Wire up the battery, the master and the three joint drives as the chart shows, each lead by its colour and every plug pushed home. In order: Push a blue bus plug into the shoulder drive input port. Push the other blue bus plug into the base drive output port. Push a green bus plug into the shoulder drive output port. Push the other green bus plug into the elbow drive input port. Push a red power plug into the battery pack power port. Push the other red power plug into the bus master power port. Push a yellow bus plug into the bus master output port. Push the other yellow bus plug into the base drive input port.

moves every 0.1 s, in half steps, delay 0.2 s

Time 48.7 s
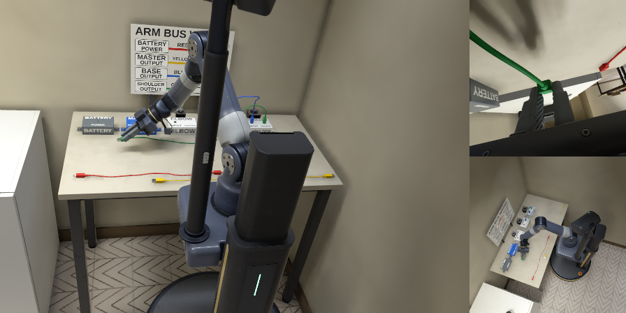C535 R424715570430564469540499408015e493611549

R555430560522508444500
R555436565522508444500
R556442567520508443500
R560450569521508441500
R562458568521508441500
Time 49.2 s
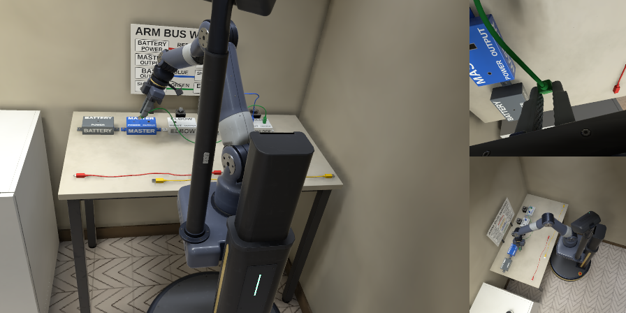C535 R439697586468594488534499406015e501597535

R564468569518508442500
R566480570516508442500
R566496570516508442500
R562516568516506442500
R550548561514506447500
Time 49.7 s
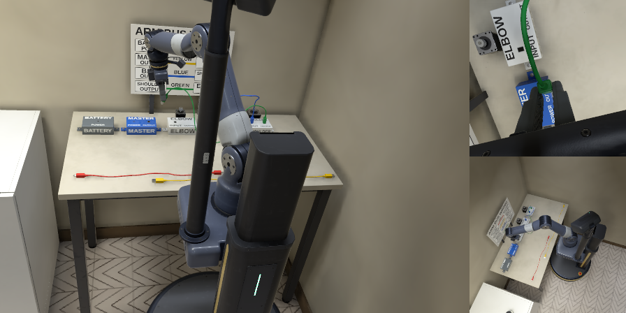C535 R456688605519598504526499403015e496602539

R533576549511506455500
R519586532507502473500
R508580517503500488500
R504562506
R502544501
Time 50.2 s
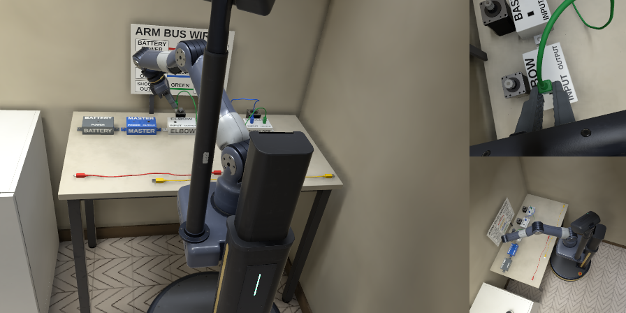C535 R465705618554584511521499402015e484620551

R503524499
hold
hold
hold
hold
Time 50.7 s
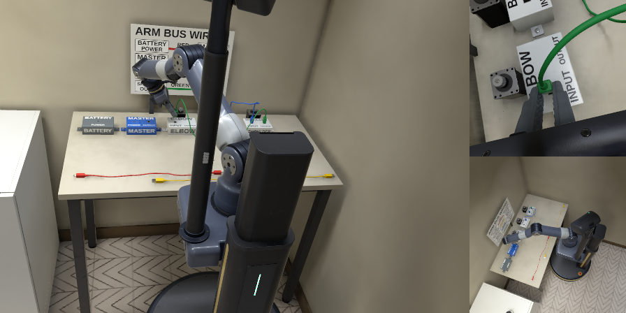C535 R465713619554583511521499402015e482626554

hold
R502502496
R500508496
R500514496
R502516496
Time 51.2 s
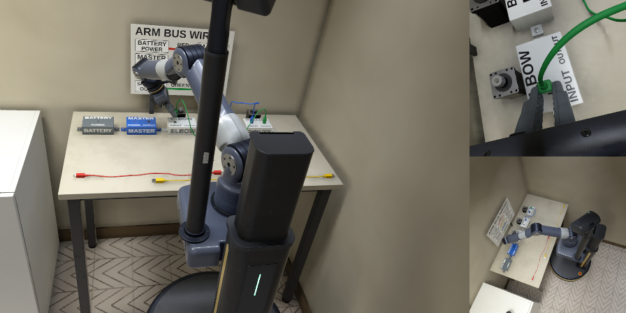C535 R465714618554583511521499402015e482626554

R503518497
R503518499
R501518498
R501516498
R501514498
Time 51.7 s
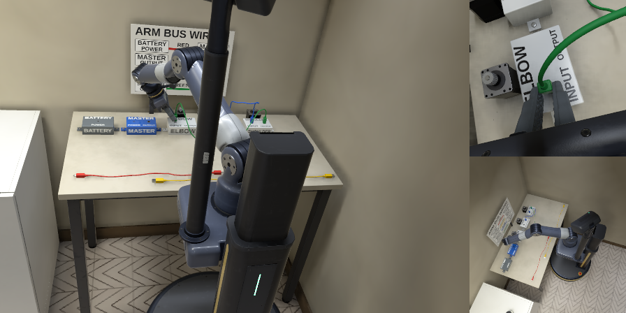C535 R465718618555583511521499402015e481628555

hold
R503510499
R503510497
R503512497
hold
hold
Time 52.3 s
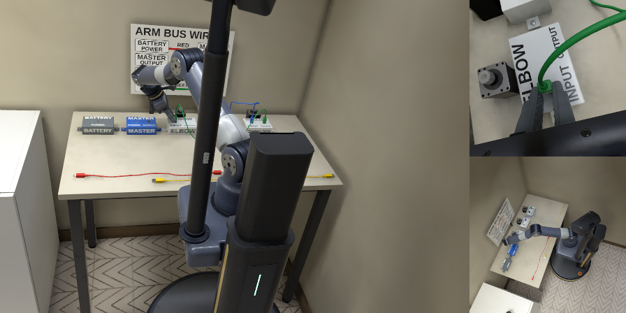C535 R465720618555583512521500402015e480629555

R503498499499500502500
R503496499
hold
hold
hold
R501496498500500500514
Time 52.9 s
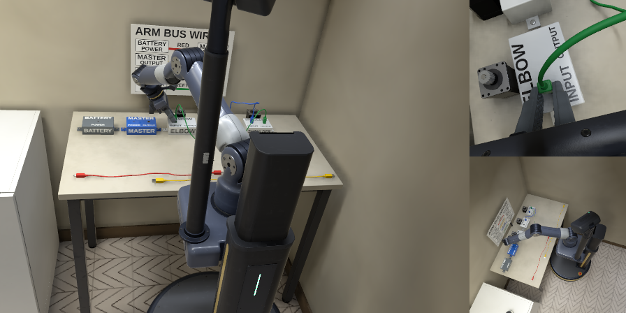C535 R465720618554583512521500402015e481629555

hold
hold
hold
R502494496500500500517
R495476496
R489450491
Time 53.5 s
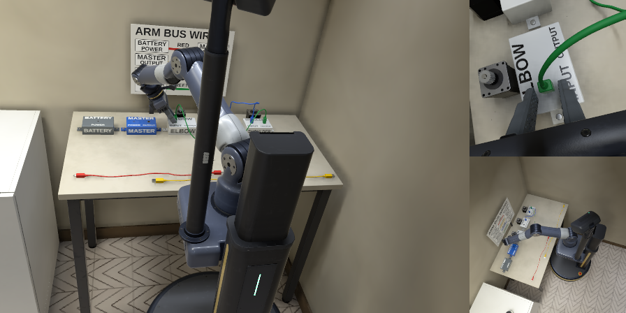C535 R465719618554583511521500402029e481629555

R484422482
R480404470498500504500
R478402454496500514500
R475408437494500524500
R464428417491500535500
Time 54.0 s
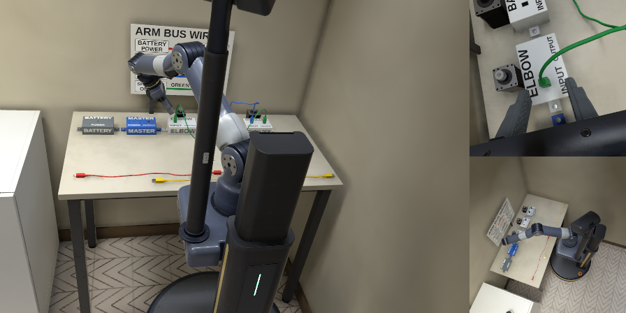C535 R461704614554584511521500402046e482621550

R448450402488500547500
R440474396489500552500
R431492392487500555500
R428506393487500555500
R429514396487502555500
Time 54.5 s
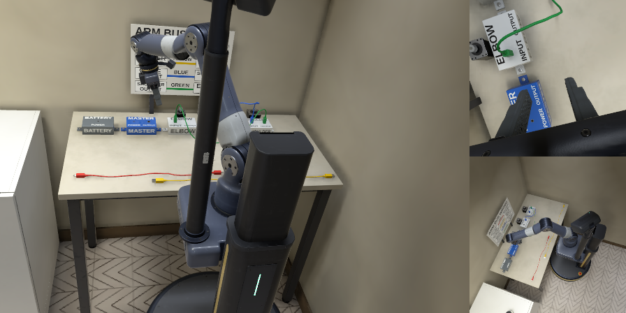C535 R449687592521598505522500402046e492600533

R428522393487500555500
R430530394487500555500
R431534397487500555500
R434536400488500554500
R442536412488500549500
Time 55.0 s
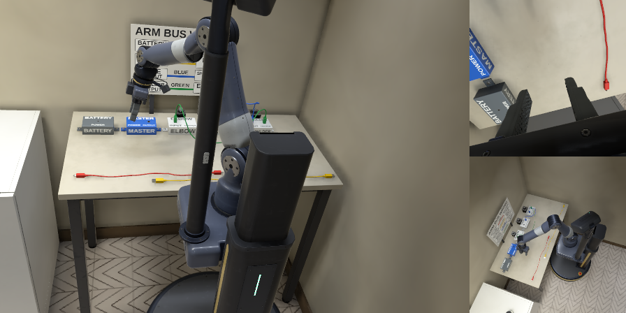C535 R430692563472596493523500403046e500590520

R453534428491500542500
R458534436492500538500
R464534448493500532500
R468532458493502525500
R470530459494500524500
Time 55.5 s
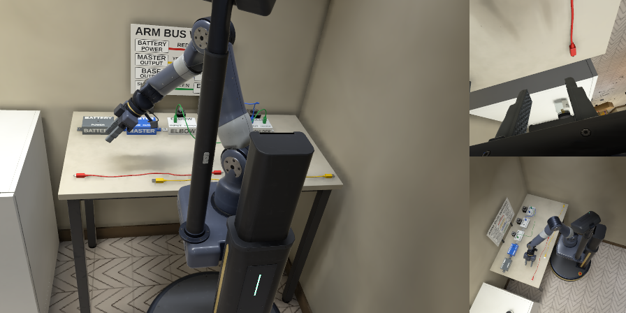C535 R415701541436575485523500403046e496592518

R469536456494500524500
R458554451496500520500
R453566452497500516500
R461562464
R477544482
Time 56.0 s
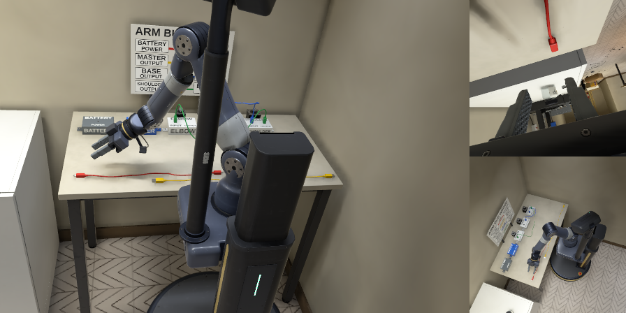C535 R405712529422559482523500403046e483600522

R492520494
hold
R502500501
hold
R499504497500502500490
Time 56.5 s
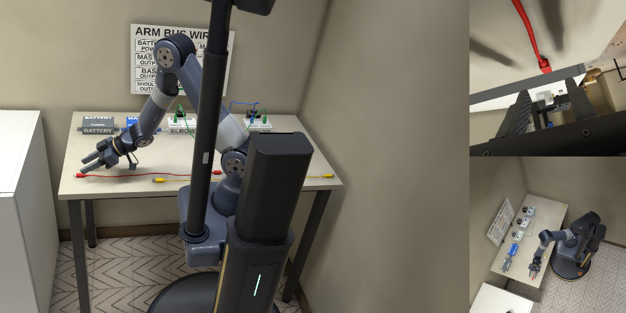C535 R399722523419556481523500403046e472609522

R494518493
R489532491499500502483
R490532493
R493524497
hold
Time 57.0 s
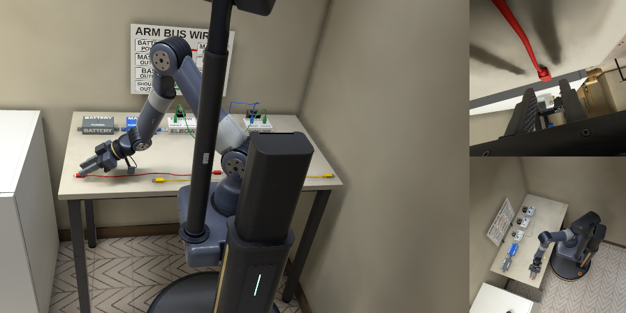C535 R397726522419556481522500402027e469613523

R500502500
R503498499500500500474
hold
hold
hold
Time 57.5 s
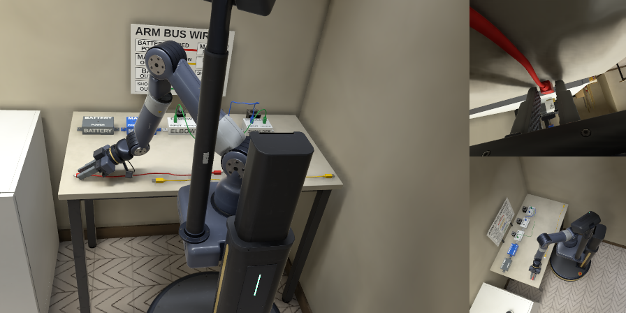C535 R396729522419555481522500402017e466616523

hold
hold
R501476513
R501452529501500498500
R501436544501494492500
R501430555504488485500
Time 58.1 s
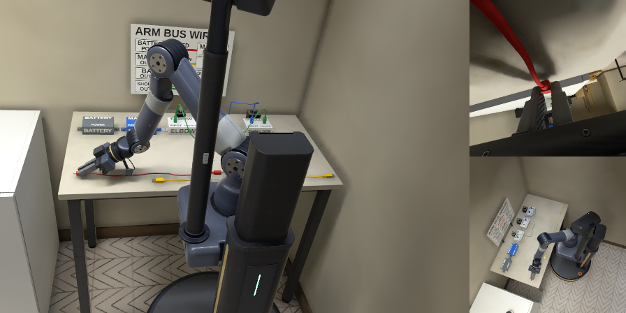C535 R396726524419555481522500403012e467614523

R502436557508484477500
R501452548508484475500
R501464539509484473500
R501466539509482473500
R499460548513478471500
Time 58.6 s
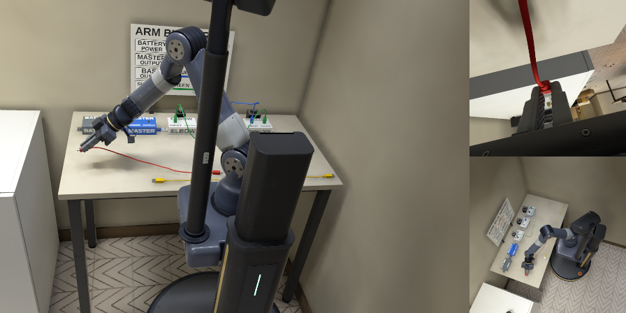C535 R395711537432569476534500406012e480603524

R497454562518472462500
R498450575525468456500
R498450586530466454500
R496450590534464456500
R496454592539464456500
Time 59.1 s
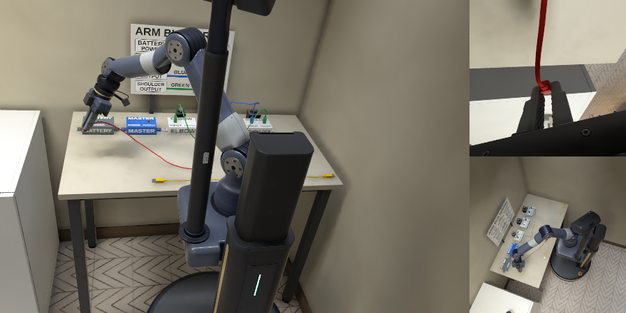C535 R394699553465591477556500417012e479605526

R496464592540464456500
R496472592543462460500
R497486592545460465500
R498500591548460468500
R497522584549462471500
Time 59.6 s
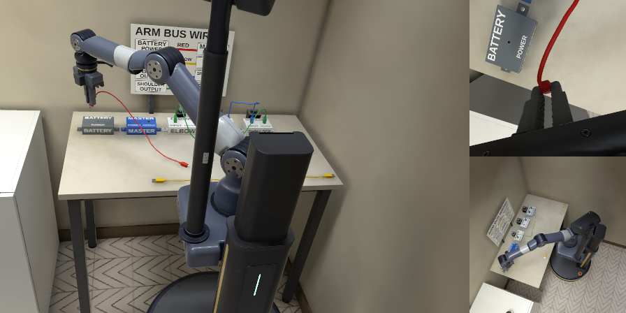C535 R392688579505600508580501441012e465623532

R495552574548464475500
R495576557540468482500
R497590533524480489500
R500584515511490496500
R500570504
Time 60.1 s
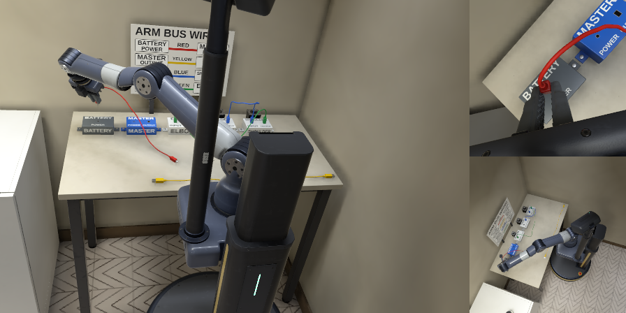C535 R391700599517585550595500467012e457637532

R502542501
R501520498
hold
R503498497
hold
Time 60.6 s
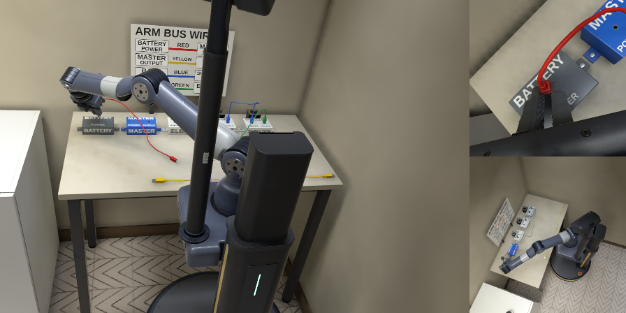C535 R390713600516583553595500470012e455642533

hold
R501502498
R500510496
R501518494
R502518496
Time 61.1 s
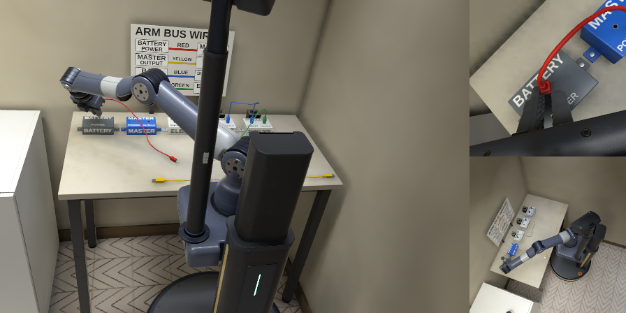C535 R391714600516584552595500470012e455642533

R503516499
R503514499
R504516500
R503516499
R504514500
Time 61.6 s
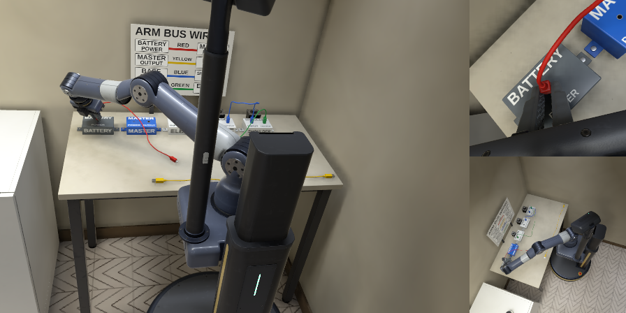C535 R390718600516583553595500470012e454644533

R504516500
R504514500
R504512500
R504514500
hold
hold
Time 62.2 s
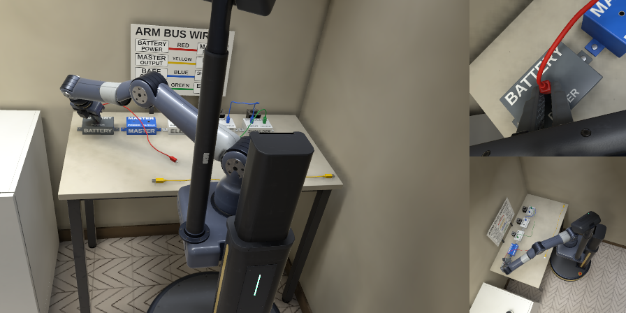C535 R390720599516583554595501470012e453645533

R502500501498500499500
R504500500
hold
hold
R504498500
R504496500
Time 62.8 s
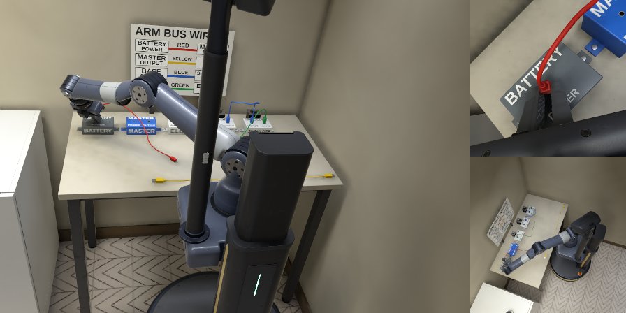C535 R390720599516583553595500470012e454645533

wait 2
R504496500500500500515
R504496500500500500514
hold
R501496498
R500486496500500500520
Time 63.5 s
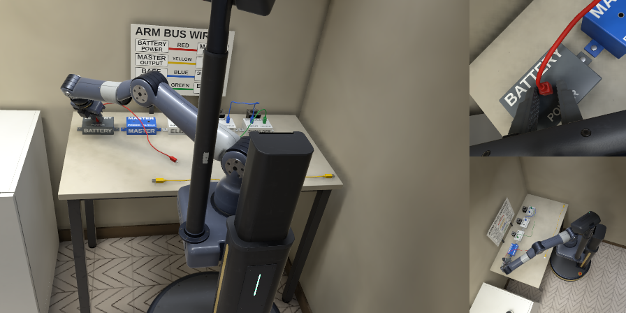C535 R391719600516583553595500470026e454644533

R499466487
R499438476
R503416468499500497500
R514402462489494489500
R529400458477488477500
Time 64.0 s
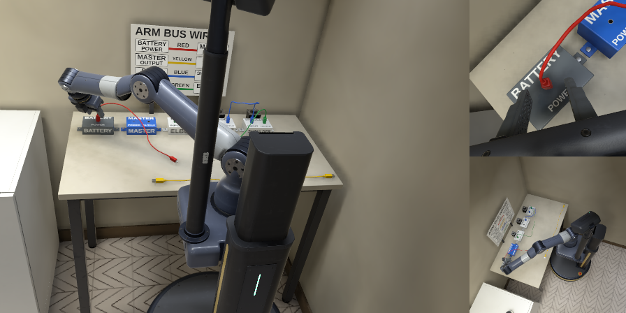C535 R390710596516583553596500470046e455640531

R551412457464480467500
R577434457453476462500
R598458459447472462500
R609484459441470464500
R612504461440472468500
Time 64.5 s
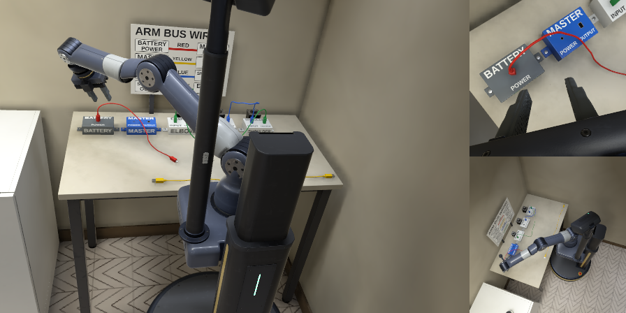C535 R403688585532590531595470491046e459629529

R613518464438472471500
R614530466436472477500
R611538469434472481500
R608544470432474486500
R604550470430476490500
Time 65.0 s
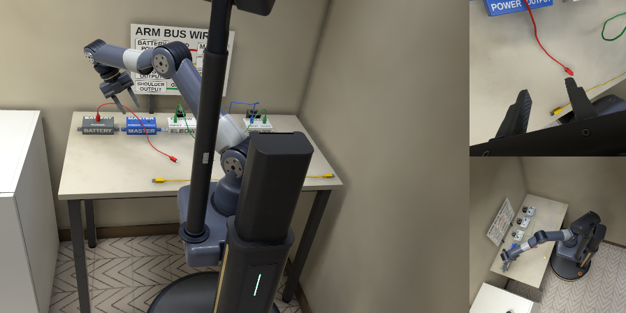C535 R432692576551586493580455539046e469619534

R599556471431478494500
R593562470432482497500
R583568473441486501500
R575576473458490502500
R559570475476494501500
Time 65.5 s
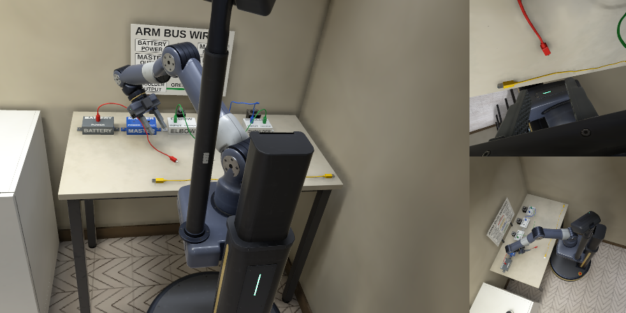C535 R458707569562566456566487574046e475622544

R539558480
R521538487499500502500
hold
hold
R502498501
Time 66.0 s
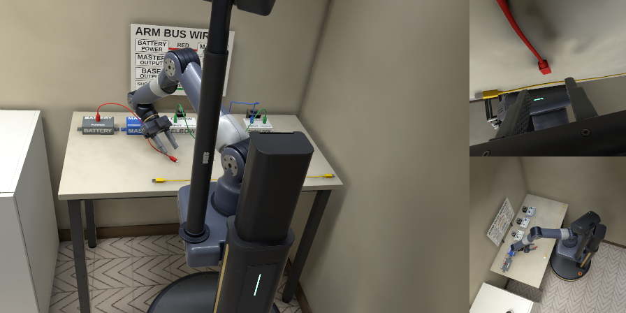C535 R469722564563558449563500578046e476629550

R503498499500500500500
R508508497500500500490
R517524490
R521532487500498500482
R515532489
R509522493
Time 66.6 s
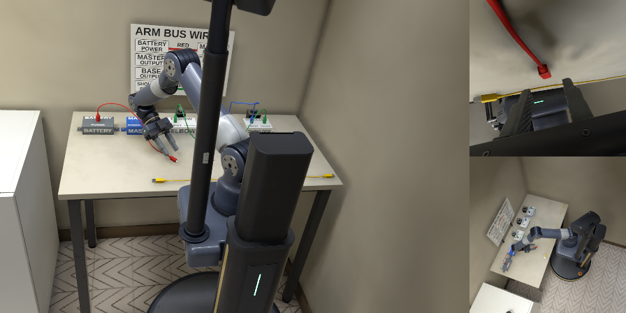C535 R471725563563559449563500578036e476629551

hold
hold
R503498499499500502474
hold
hold
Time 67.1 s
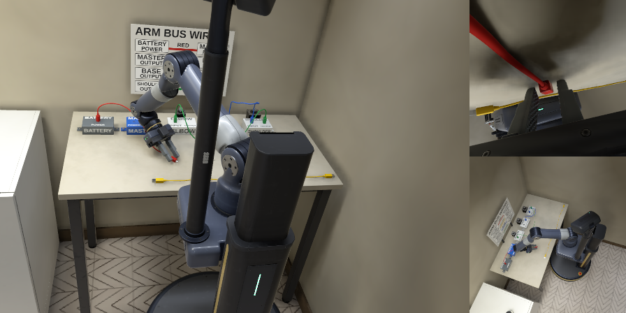C535 R473730562563558449562500578026e475631552

hold
hold
hold
R486478512
R472456525502500501500
R459434535508494508500
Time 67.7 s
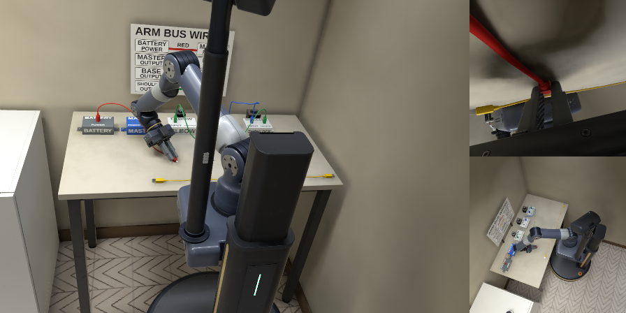C535 R473729562563559449562501578012e475631552

R451418542513488516500
R448410545522480531500
R450410546526472541500
R451412549527468549500
R450418550526468550500
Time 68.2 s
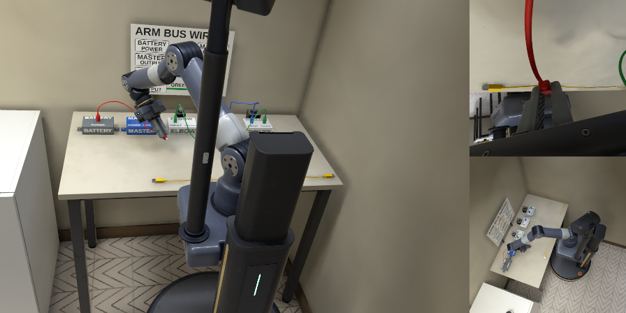C535 R460709573556574464553501585012e477622546

R450424555523468553500
R448430560520468554500
R443438567515468556500
R440450570512468557500
R439468576510468559500
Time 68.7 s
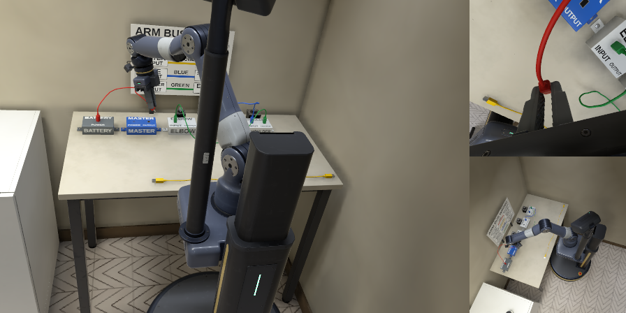C535 R445688588519598495525501597012e489603535

R441488577505468559500
R444518574501468559500
R449546568498468560500
R467578547496472555500
R484598522494476545500
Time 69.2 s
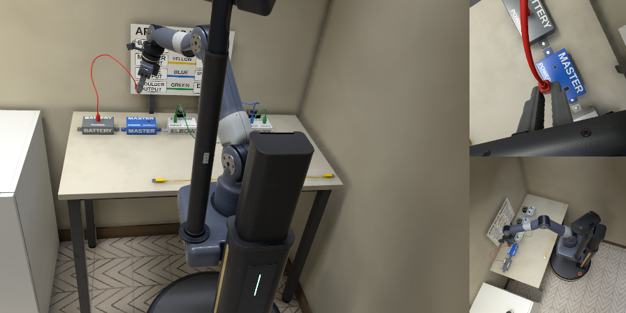C535 R428685608467594497494501600012e495604542

R497602497495486528500
R503592482497494512500
R507568479
R505548483
R504522491
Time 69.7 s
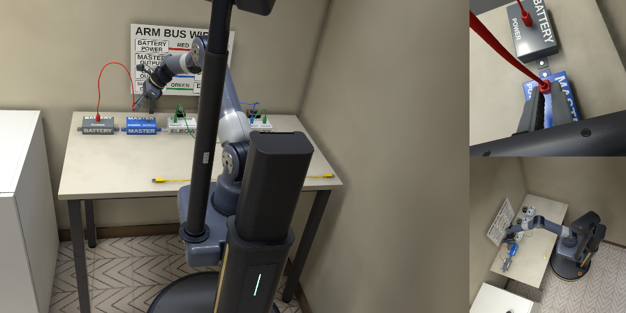C535 R425709611443581487478500598012e495616555

hold
R503498497
hold
hold
hold
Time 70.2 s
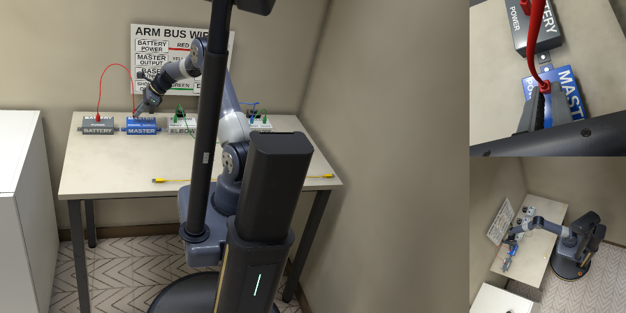C535 R426714609444582487479501598012e495618556

hold
hold
hold
R501500498
R501504498
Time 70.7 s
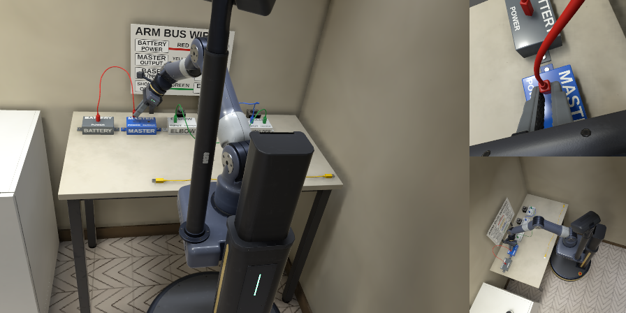C535 R426714609444582487479501598012e495618556

R499510497
R501512498
R501514498
R503514499
R503514499
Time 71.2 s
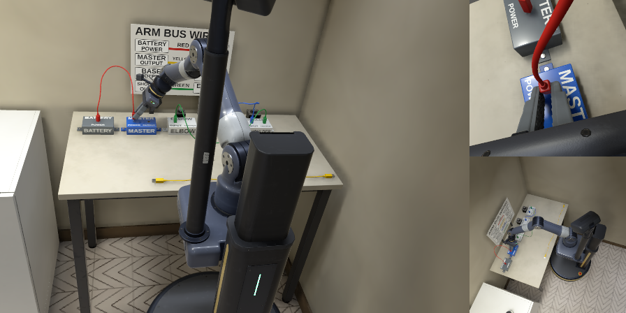C535 R425717609444582487479501598012e494619557

R503514499
R501514498
R501514498
R501514498
R501512498
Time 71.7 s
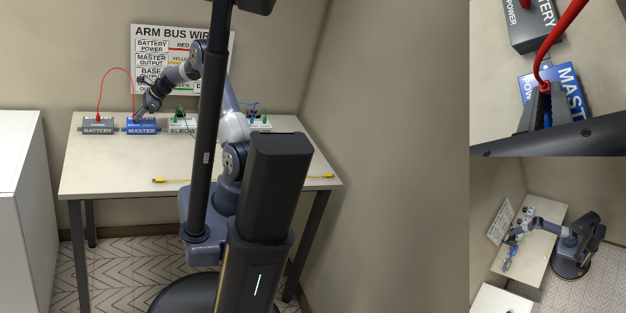C535 R425719609443581487479501598012e494621558

R501512498
hold
hold
R500500500501500498500
R501498498
hold
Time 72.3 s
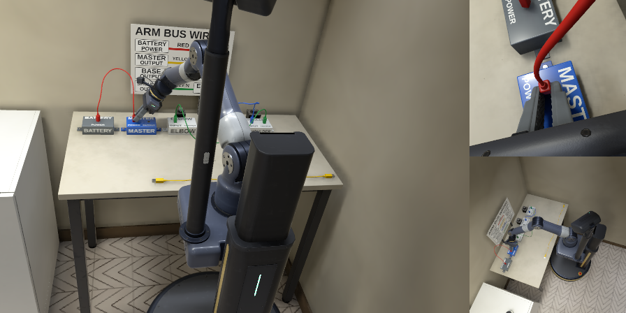C535 R425719609443581487478500598012e494621558

hold
R501500498500500500514
hold
R503498499
hold
